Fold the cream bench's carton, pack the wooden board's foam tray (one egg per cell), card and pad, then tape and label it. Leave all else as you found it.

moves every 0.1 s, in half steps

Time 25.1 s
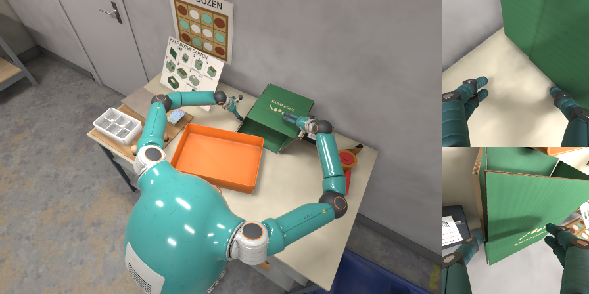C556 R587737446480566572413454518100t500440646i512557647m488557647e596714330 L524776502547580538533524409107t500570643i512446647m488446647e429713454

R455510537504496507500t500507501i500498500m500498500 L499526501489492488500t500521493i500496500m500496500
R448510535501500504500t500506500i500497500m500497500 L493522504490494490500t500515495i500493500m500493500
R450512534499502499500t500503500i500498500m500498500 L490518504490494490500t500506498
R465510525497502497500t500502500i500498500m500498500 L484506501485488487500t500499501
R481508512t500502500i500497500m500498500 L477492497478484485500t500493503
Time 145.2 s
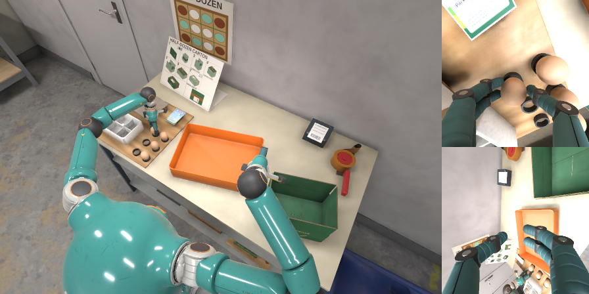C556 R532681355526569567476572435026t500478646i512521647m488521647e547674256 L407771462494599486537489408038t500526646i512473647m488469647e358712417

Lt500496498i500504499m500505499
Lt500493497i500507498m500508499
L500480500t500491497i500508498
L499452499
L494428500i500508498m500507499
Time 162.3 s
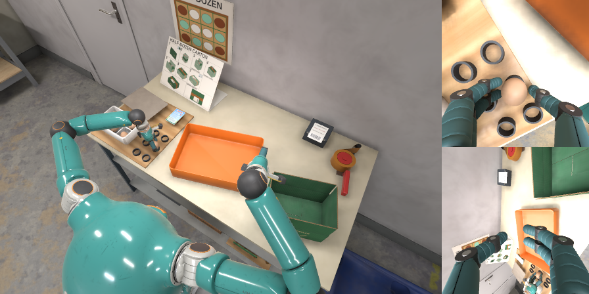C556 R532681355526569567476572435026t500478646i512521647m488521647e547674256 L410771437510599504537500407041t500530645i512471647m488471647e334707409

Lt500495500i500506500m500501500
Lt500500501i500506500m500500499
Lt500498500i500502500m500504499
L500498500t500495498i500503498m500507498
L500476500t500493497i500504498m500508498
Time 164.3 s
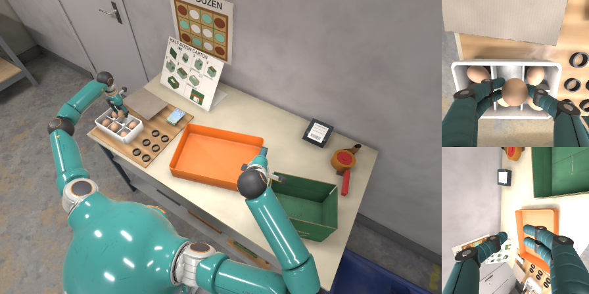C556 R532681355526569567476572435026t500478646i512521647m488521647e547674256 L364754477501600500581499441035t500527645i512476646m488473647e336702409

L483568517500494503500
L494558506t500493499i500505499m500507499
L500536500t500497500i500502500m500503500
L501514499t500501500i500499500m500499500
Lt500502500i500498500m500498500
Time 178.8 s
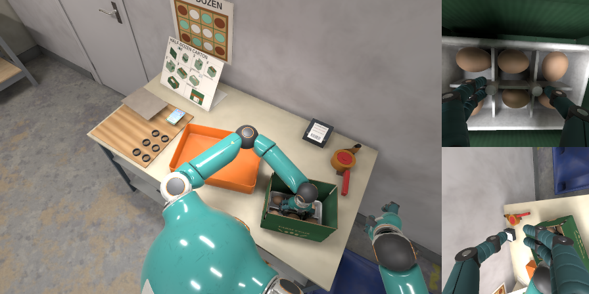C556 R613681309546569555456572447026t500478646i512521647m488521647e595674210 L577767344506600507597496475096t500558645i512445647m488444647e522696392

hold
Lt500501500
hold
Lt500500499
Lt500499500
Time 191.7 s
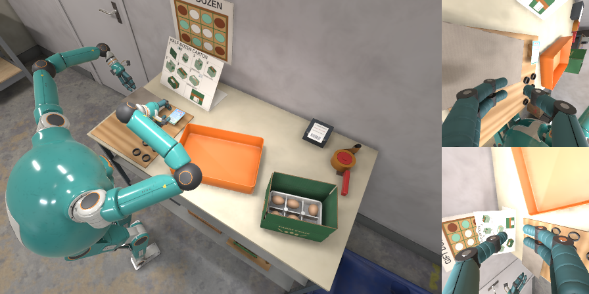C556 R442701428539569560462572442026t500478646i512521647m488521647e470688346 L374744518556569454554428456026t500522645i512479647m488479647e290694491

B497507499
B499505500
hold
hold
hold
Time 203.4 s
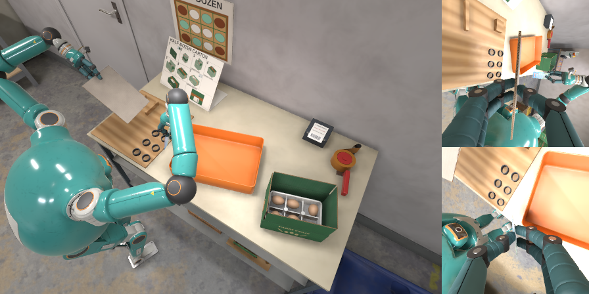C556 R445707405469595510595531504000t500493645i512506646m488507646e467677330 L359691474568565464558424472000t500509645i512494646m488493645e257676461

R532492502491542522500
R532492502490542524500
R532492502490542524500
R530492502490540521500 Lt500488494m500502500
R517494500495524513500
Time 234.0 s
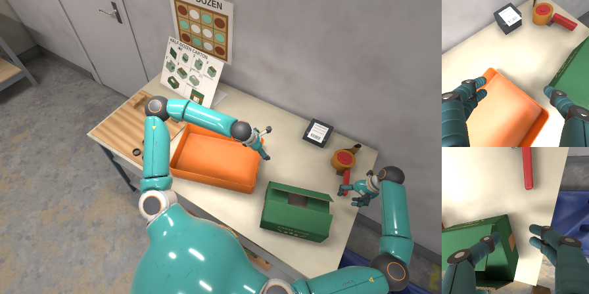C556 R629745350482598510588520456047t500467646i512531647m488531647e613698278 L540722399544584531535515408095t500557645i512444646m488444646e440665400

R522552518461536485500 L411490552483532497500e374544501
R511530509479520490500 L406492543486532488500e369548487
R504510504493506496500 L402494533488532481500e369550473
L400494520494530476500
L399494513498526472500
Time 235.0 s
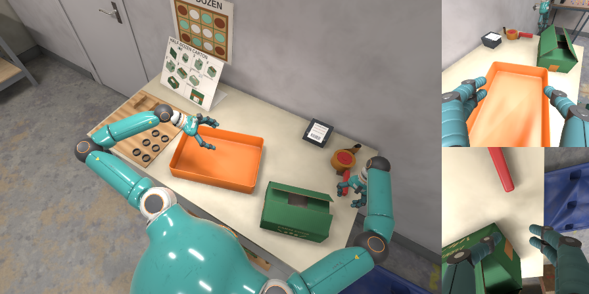C556 R633754353490599489577500436046t500468645i512531647m488531647e608700291 L488717410581559498492508401095t500557645i512444646m488444646e377692373

L487502501
R500502500
hold
hold
hold
L499500499
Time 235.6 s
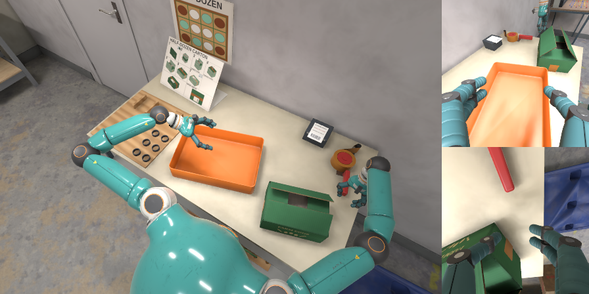C556 R633754353490599489577500436046t500468645i512531647m488531647e608700291 L486717410582557499492509401095t500557645i512444646m488444646e376693371

R499500499 L497500500
hold
hold
hold
B501499501
B502495504
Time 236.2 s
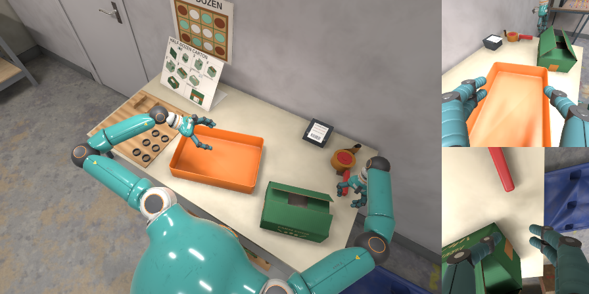C556 R633754353490599489577500436046t500468645i512531647m488531647e609700291 L486717410582557499492509401095t500557645i512444646m488444646e376693371

B505490510
B508484515
B511479520
B513474524
B515471528
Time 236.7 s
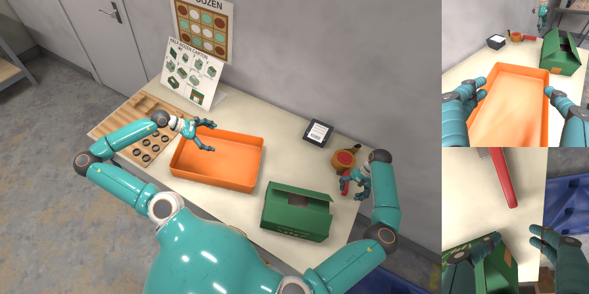C556 R639754361491599488581500442046t500468645i512531647m488531647e618700297 L488717408582557505500509400095t500557645i512444646m488444646e380693362

B517468531
B518466532
B518466533
B518466533
B517467532
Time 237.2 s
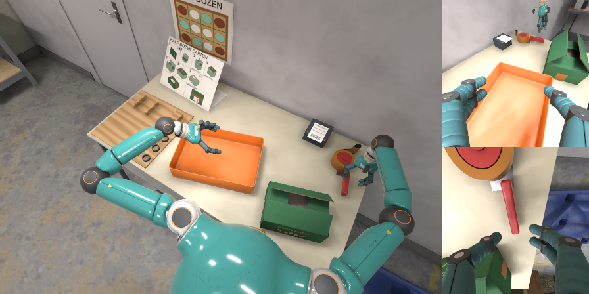C556 R648754378493599487588500452046t500468645i512531647m488531647e635700311 L493717404581557515512509401095t500557645i512444646m488444646e391693346

B516469530
L500500500 B515471527
B513475524
B510479520
L497500500 B508484515
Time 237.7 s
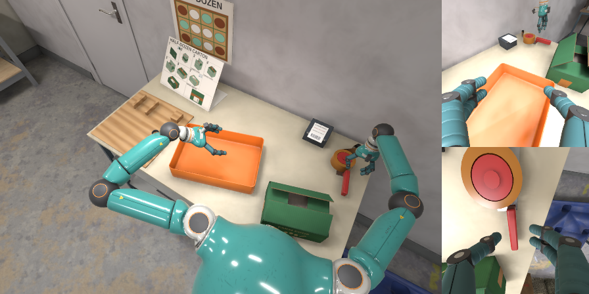C556 R654754390494599486592500461046t500468645i512531647m488531647e648700323 L497717402579558522521509403095t500557645i512444646m488444646e402693334

B505490510
hold
hold
R497498500
hold
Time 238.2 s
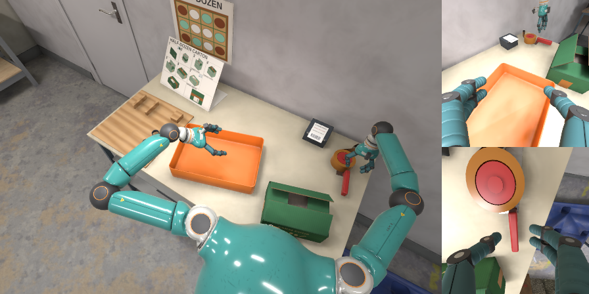C556 R654754392494599486592500462046t500468645i512531647m488531647e649700326 L497717402579557523522509403095t500557645i512444646m488444646e403693332

hold
hold
hold
R496524501
R491552503t500503500i500497500m500497500
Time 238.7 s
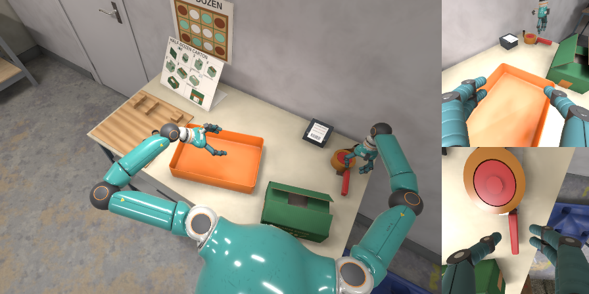C556 R654756392494599487592500462046t500468645i512531647m488531647e649701326 L497717402578557523522509403095t500557645i512444646m488444646e403693332

R491572503t500506499i500495499m500495499
R494576503t500503500i500496500m500497500
R497564500t500504500i500495500m500495500
R499546499t500504500i500496500
R500524500t500501500i500499500m500499500
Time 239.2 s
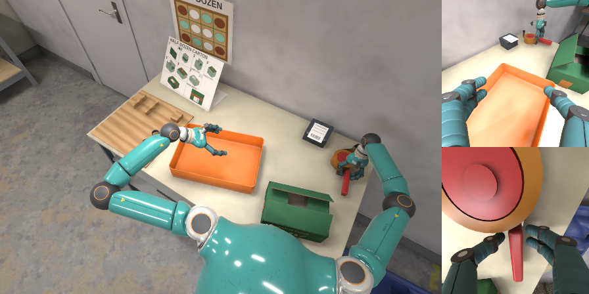C556 R653774392494599486592500462033t500475645i512524647m488525646e649710326 L497717402578557523522509403095t500557645i512444646m488444646e403693332

Rt500509498i500492498m500493498
Rt500501500i500499500m500498500
Rt500506499i500495499m500495499
Rt500500501i500498501m500499501
Rt500502501i500496501m500497501
Rt500502501i500496501m500497501
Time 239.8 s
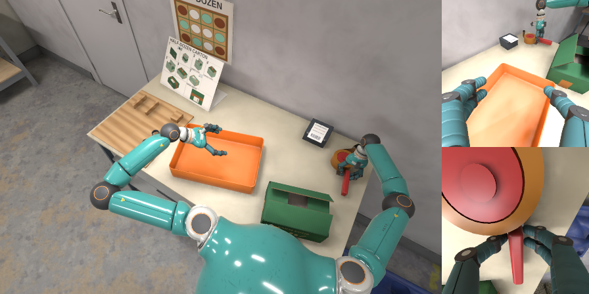C556 R653774393494599486592500462024t500479645i512519647m488521646e649710327 L497717402578557523522509403095t500557645i512444646m488444646e403693332

Rt500504501i500495500m500496500
Rt500504500i500500499m500495500
Rt500499500m500495500
Rt500506498i500493498m500496499
Rt500518492i500485495m500488495
Rt500528486i500478491m500481491
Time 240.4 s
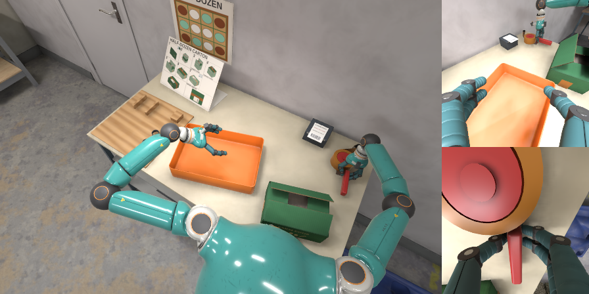C556 R653774393494599486592500462017t500482645i512516646m488516647e649710327 L497717402578557523522509403095t500557645i512444646m488444646e403693332

R500500500500500503500t500530484i500477490m500479490
R501494501504502516500t500529485
R503486503506506527500t500528485
R503482506508510531500
R501484507509514533500
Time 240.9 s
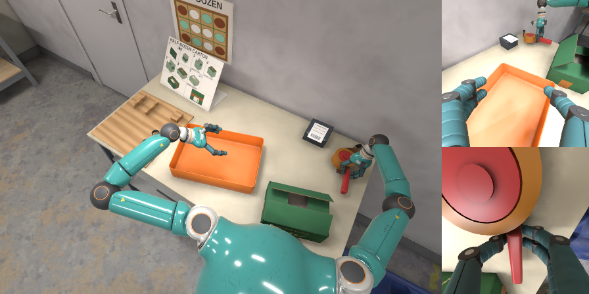C556 R653773393481598490590514459016t500483645i512516646m488516646e650712326 L497717402578557523522509403095t500557645i512444646m488444646e403693332

R500482508509514533500
R500482508511514531500
R497484508512516530500
R497486508512518530500
R497486508512518530500
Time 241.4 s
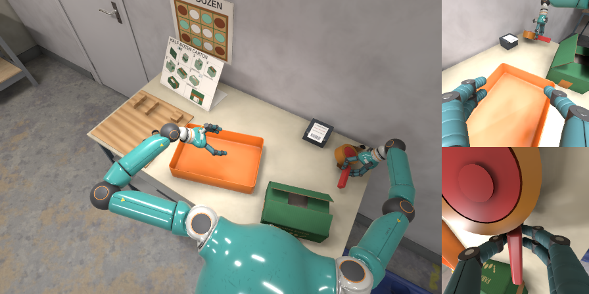C556 R651768396450586506573546450016t500483645i512516646m488516646e651715324 L497717402578557523522509403095t500557645i512444646m488444646e403693332

R496488510512518527500
R494490508514520526500e523512469
R494490508516522526500
R494488508516522526500
R493490510516520526500
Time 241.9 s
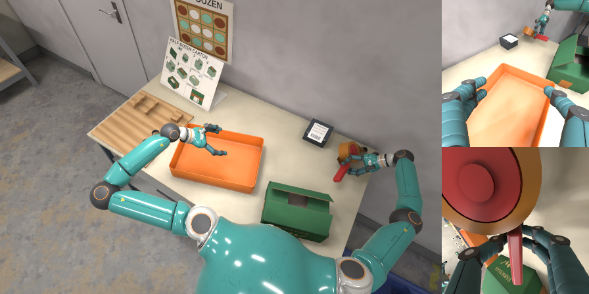C556 R650765399434570528549568446016t500483645i512516646m488516646e657720315 L497717402578557523522509403095t500557645i512444646m488444646e403693332

R493490510518520524500
R493490510516522523500
R493490510519522520500
R491488508521524519500
R491490508521524519500
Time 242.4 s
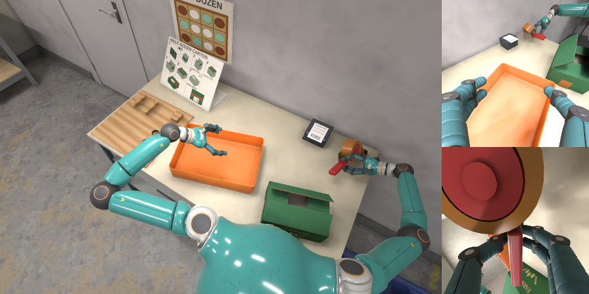C556 R647762403430549553523585452016t500483645i512516646m488516646e663727302 L497717402578557523522509403095t500557645i512444646m488444646e403693332

R490490510522522518500
R491488511522522518500e503542456
R493488510521522516500e498548460
R494494506512514510500t500527486i500475489e496532476
R499496501e499512493
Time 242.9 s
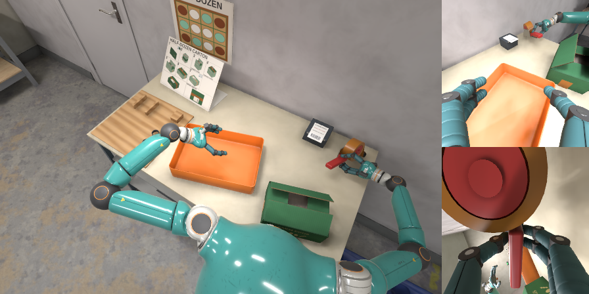C556 R645760406436528572502593464016t500484645i512517647m488516646e663737292 L497717402578557523522509403095t500557645i512444646m488444646e403693332

hold
R499500499501500499500
hold
hold
R500474500 L515504516498496504500
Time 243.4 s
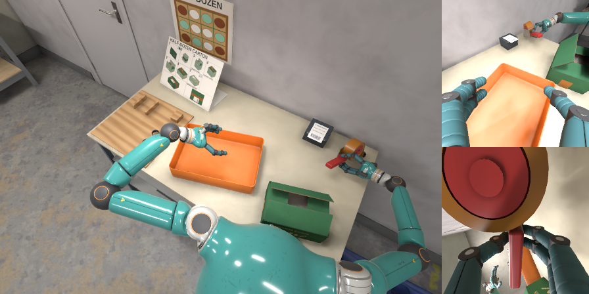C556 R645759406436528572501594465016t500484645i512517647m488516646e663738291 L497717402578557523522509403095t500557645i512444646m488444646e403693332

R500452503502498496500 L536508532498494507500
R503452503506496486500t500526487i500473488 L559510533498494510500
R504470502510494476500 L576510527500496511500
R504480499516492465500 L593510519501500510500
R504482499519490457500 L604510514503504509500
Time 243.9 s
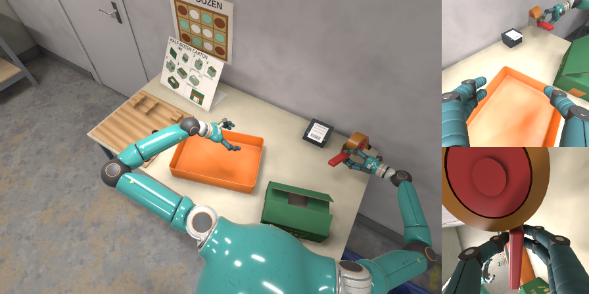C556 R646750406438533571518594472016t500484645i512518647m488516646e665732291 L514720410572565525525510404095t500557645i512444646m488444646e412685351

R506484500520490454500 L607508508503506506500
R508488500520490454500 L607508506504504502500e570472577
R508488500518488455500 L607508503
R510486499518488455500 L608506497503500497500
R511490500517488454500 L606508493502502493500
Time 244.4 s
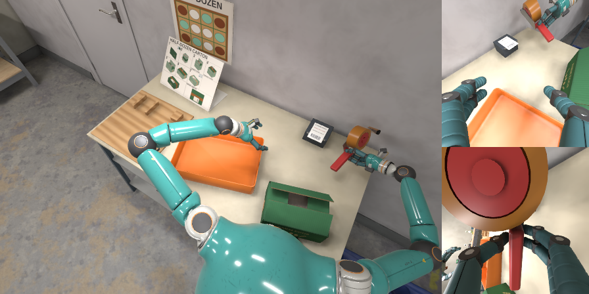C556 R648748407446544572554583489016t500484645i512517647m488516646e667726290 L541722412571566525522513403095t500557645i512444646m488444646e433677372

R511492500517488454500i500473487 L605508491500502492500
R513490499517486454500 L605508491499502490500e584486545
R514492498515486455500e506478494 L602506488499502487500e584490539
R513494499517486457500e506478494 L588504488497502489500e570498530
R513492499517486457500 L565504490496500490500
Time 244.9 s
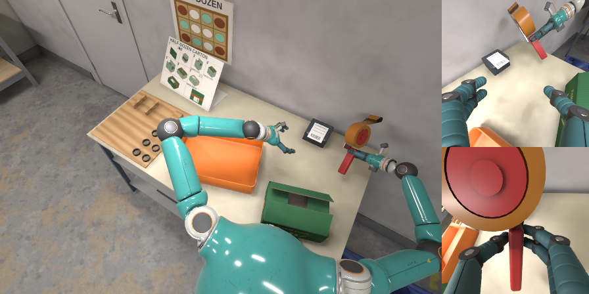C556 R652746407460555573586549510016t500484645i512517647m488516646e668721289 L573724409577559523521510403095t500557645i512444646m488444646e455675384

R510496499515486455500 L534502495
R510492499514484454500 L510498499500500497500
R510494499512484455500
R508494500512484458500
R510496499512484458500
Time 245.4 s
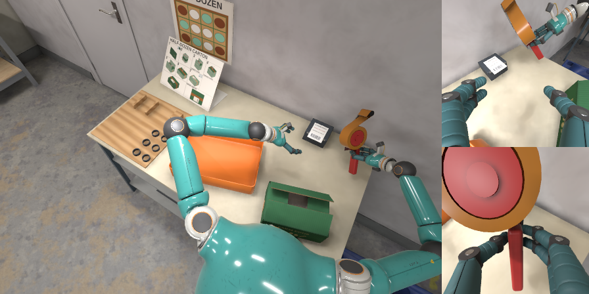C556 R656746407474561575596507528016t500483645i512516647m488516646e669717288 L577725409579557522521509403095t500557645i512444646m488444646e459676386

R510496499511482456500
R510496499511482456500
R510496499511482456500
R510496499511482456500
R510496499510482458500
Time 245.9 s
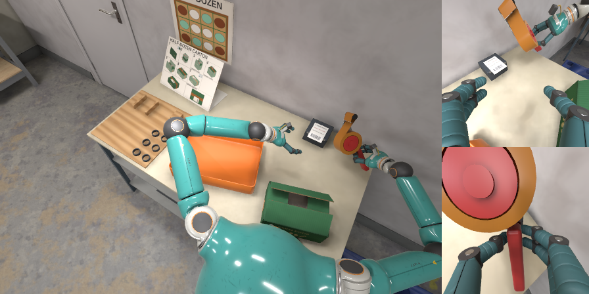C556 R659745406487562578583464542016t500483645i512515647m488516646e670715286 L577725409579557522521509403095t500557645i512444646m488444646e459676386

R510496499510482458500
R510496499508484456500
R507496499507484458500e502486496
R508496500507482458500
R510496499505482456500
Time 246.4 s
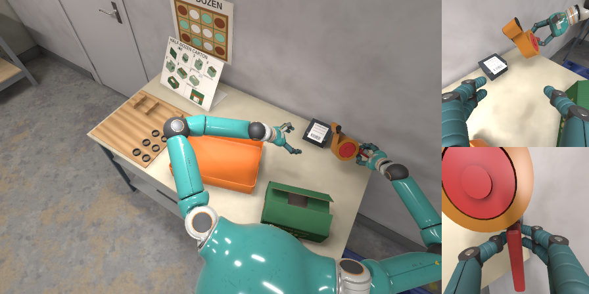C556 R662745407499560580556434550016t500482645i512515647m488516646e670713285 L577725409579557522521509403095t500557645i512444646m488444646e459676386

R511498497504482458500
R510496499504482458500
R510498499504482458500m500481492
R510498499504482458500
R510498499503482456500
